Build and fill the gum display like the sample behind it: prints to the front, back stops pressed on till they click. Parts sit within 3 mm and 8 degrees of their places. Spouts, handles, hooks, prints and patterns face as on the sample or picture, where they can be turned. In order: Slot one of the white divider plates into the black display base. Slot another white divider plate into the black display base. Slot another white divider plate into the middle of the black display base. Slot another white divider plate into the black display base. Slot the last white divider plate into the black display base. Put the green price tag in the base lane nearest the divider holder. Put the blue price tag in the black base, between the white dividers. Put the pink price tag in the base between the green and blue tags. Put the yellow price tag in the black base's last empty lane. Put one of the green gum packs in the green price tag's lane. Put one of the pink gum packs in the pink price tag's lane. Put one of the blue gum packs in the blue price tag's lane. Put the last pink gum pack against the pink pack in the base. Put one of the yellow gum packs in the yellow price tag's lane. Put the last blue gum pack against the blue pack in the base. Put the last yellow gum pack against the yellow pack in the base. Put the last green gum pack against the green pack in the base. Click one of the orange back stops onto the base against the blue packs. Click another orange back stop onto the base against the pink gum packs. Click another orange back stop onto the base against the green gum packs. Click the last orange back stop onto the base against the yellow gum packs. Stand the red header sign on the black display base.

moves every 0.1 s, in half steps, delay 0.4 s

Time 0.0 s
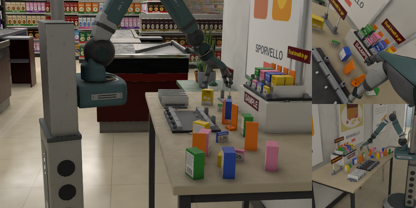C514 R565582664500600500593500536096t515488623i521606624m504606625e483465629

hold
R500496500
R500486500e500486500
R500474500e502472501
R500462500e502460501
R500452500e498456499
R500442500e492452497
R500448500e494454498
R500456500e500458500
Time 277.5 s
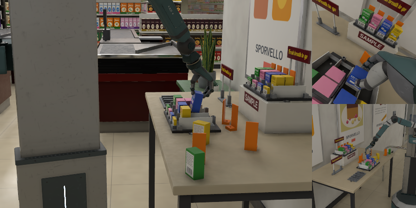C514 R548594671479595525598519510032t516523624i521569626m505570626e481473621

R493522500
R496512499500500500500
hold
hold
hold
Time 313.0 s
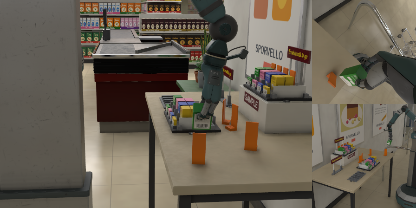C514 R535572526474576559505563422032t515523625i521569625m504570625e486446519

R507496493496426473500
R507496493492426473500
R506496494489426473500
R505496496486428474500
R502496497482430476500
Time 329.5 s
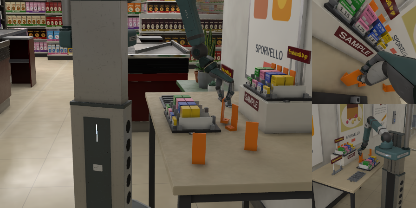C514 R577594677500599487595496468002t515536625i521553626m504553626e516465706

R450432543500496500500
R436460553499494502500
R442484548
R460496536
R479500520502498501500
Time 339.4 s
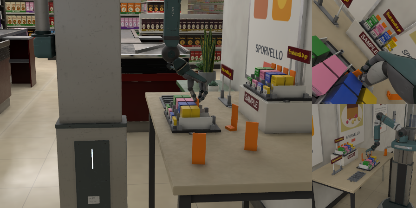C514 R547598672506600493599495515000t515538624i521551625m504551625e509460667

R499496502
hold
hold
Rt505538479i497475486m501486492
Rt501514495i499491496m501495497
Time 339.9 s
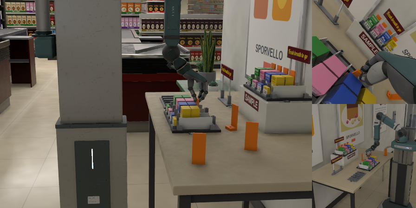C514 R547598672505600493599496515000t515538624i521551625m504552625e509459667

Rt500499500i500501500m499501500
Rt500497500i500503500m498503500
Rt500495500i500504500m499505500
Rt500493499i500510499m500510499
Rt500495500
Rt500499500i500506500m500505500
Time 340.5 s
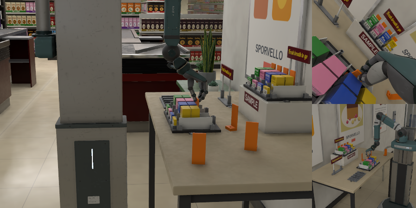C514 R547598672505600493599496515004t515535624i521554626m504554626e508458667

R500498500
R500480500
R504460498i500499500
R524448492496496499500
R552450484491492496500
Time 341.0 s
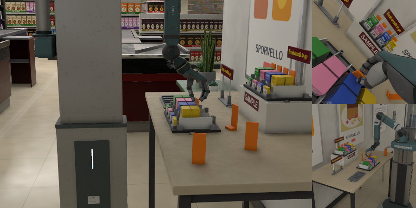C514 R547597672505600493599496515018t515530624i521563625m504563625e508458667

R577468474486490496500
R590488466483488496500
R593502461482486495500
R593510458482486495500
R586518457483488496500
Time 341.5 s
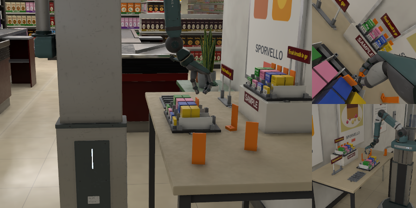C514 R557587668507599488598495520017t515531624i521562625m504563625e503450665

R577524460485490497500
R554528469488492497500
R532528481
R513518492497498498500
R502506497
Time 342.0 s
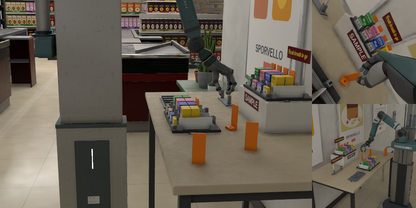C514 R580590657512596473595497531017t515531624i521562625m504563625e509460660

hold
hold
hold
hold
hold
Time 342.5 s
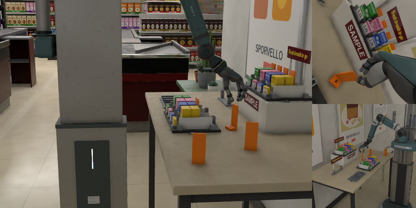C514 R585594655514595470594497533017t515531624i521562625m504563625e512465659

R500516500
R498532499498498499500
R498538499
R501532498
R500520500
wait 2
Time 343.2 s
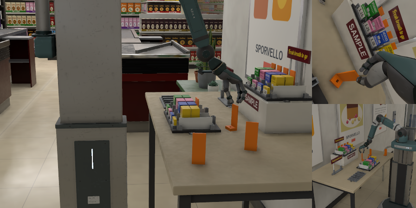C514 R585598655515594470594496534017t515531624i521562625m504563625e514469659

hold
Rt500504500i500496500m500495500
hold
Rt500504500i500495500m500495500
Rt500504500i500495500m500495500
Rt500504500i500495500m500495500
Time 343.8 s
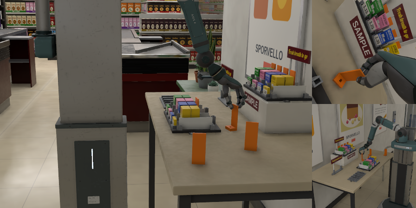C514 R585601655515594470594496534013t515533624i521561625m504561625e515471659

Rt500504500i500495500m500495500
Rt499500500i500497500m500497500
Rt500504499i499498499m500499499
Rt500505498
Rt501508498i499497499m500498499
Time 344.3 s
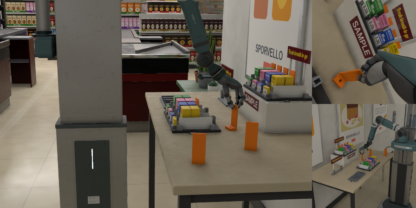C514 R585601655515594470594496534003t515536625i522555626m504554626e515471659

R500488500i500496499
R500464500t500506499
R500436500
R500410500
R498406496508512506500
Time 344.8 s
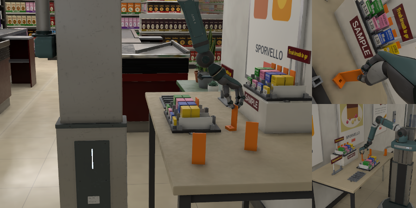C514 R585600655515594470594496534002t515537624i521555626m504554626e514471659

R494422494525530517500
R492444490537548524500
R493464488542558528500
R492478487539562528500
R491486489536562529500
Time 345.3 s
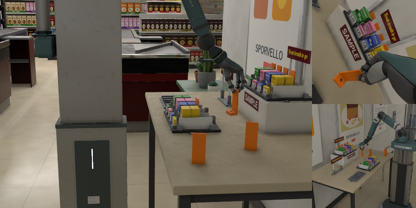C514 R583579654504598480598500520002t515537625i521555626m504554626e506455659

R489488488533564529500
R486490488529568529500
R486494488526568529500
R486496488523568530500
R485496490519570529500
